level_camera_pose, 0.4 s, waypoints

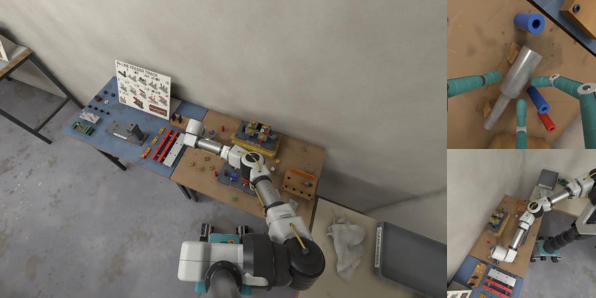R -102 1124 657, 15 93 34, 36 -37 86, 44, tips 0 -40 200, 20 11 200, -20 11 200. Base. Camera 1170, 0 89 45, 100 0 0
R475781414515593534536463586044t500500500i500500500m500500500 B500500500

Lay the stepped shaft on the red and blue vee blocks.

R475784415515593534536463586044
